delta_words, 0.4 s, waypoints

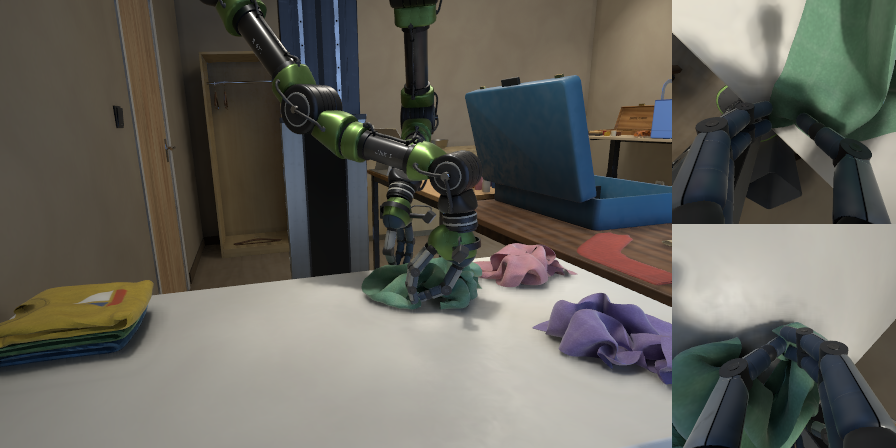R 138 324 741, -57 82 -2, -82 -56 4, 0, tips 0 -3 146, 12 4 147, -12 4 147. L 129 327 940, -1 100 0, -53 -1 -85, 26, tips 0 22 146, 12 -21 147, -12 -21 146. Base. Camera 1149, -1 24 97, 100 4 0

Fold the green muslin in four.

R down 1t500525484i500479489m500479489 L down 2t500500500i500501500 B500500500
